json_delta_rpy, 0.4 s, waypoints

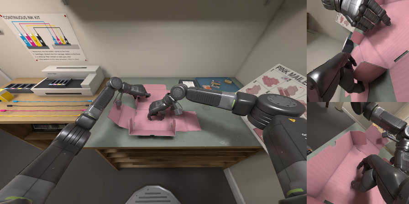R 489 -22 17, 0 1 -100, 1 100 1, 27, tips 15 18 124, 15 76 125, 6 44 73, -10 41 64, -22 39 58. L 660 61 27, 41 -20 -89, 4 98 -21, 24, tips 16 -19 107, 17 -74 107, 6 -43 74, -10 -41 66, -22 -39 60. Base. Head -1 38. Camera 135 -1 509, 71 -1 -70, -1 -100 0

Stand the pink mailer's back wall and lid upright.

{"right": {"position": {"x": -2.7, "y": -2.6, "z": -12.6}, "rotation": {"roll": -0.3, "pitch": 0.4, "yaw": 0.1}, "grip": 0.34, "thumb": {"thumb_x": 0.2, "thumb_y": -2.5, "thumb_z": 0.7}, "index": {"index_x": -0.1, "index_y": 3.7, "index_z": 0.5}, "middle": {"middle_x": 0.0, "middle_y": 0.0, "middle_z": 0.1}, "ring": {"ring_x": 0.0, "ring_y": -0.1, "ring_z": -0.6}, "little": {"little_x": 0.4, "little_y": 0.0, "little_z": -0.6}}, "left": {"position": {"x": -17.1, "y": -0.6, "z": 15.3}, "rotation": {"roll": 0.0, "pitch": 0.0, "yaw": 1.5}, "thumb": {"thumb_x": 0.0, "thumb_y": -0.2, "thumb_z": 0.0}, "index": {"index_x": -0.1, "index_y": -0.2, "index_z": 0.3}, "middle": {"middle_x": 0.0, "middle_y": -0.6, "middle_z": 0.1}, "ring": {"ring_x": 0.0, "ring_y": 0.3, "ring_z": 0.1}, "little": {"little_x": 0.1, "little_y": 0.0, "little_z": 0.1}}, "base": {"forward": -0.3, "left": 0.1, "turn_left": 0.0}, "head": {"pan": -0.1, "tilt": 0.0}}
